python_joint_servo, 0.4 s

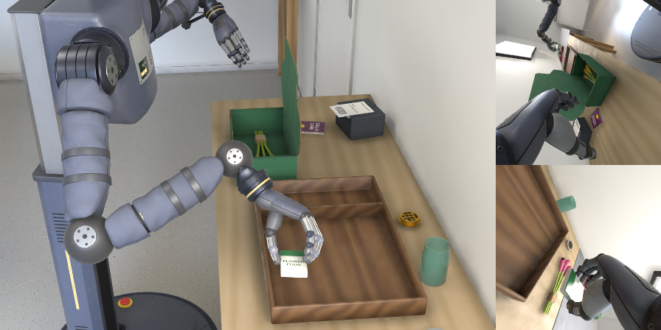R joints 5 42 -11 123 3 -83 6, 493 -393 965, 11 -58 -81, 99 12 4, 44, tips 13 16 124, 21 76 126, 4 73 125, -12 69 121, -28 71 109. L joints -37 39 66 100 105 -97 -122, 273 544 995, 61 3 -79, -11 99 -4, 88, tips 15 4 125, 21 -98 125, 4 -98 125, -12 -99 122, -28 -98 106. Torso joints 766. Base. Camera 535 -1418 1786, -11 85 -51, 99 11 -2
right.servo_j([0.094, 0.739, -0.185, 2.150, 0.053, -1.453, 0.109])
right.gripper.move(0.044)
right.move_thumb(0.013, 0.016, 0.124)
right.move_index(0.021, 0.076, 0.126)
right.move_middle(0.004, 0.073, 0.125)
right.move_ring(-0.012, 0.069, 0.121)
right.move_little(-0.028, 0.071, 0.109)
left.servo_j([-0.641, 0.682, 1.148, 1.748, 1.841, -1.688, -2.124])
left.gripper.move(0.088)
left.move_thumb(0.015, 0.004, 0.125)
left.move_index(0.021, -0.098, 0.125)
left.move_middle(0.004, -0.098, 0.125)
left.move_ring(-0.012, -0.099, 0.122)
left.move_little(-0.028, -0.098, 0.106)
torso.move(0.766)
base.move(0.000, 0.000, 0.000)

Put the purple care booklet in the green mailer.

right.servo_j([0.142, 0.654, -0.354, 2.243, 0.023, -1.480, 0.047])
right.gripper.move(0.029)
right.move_thumb(0.015, 0.027, 0.122)
right.move_index(0.020, 0.068, 0.124)
right.move_middle(0.005, 0.070, 0.125)
left.servo_j([-0.515, 0.770, 0.998, 1.570, 1.851, -1.654, -2.179])
left.gripper.move(0.087)
left.move_index(0.021, -0.098, 0.126)
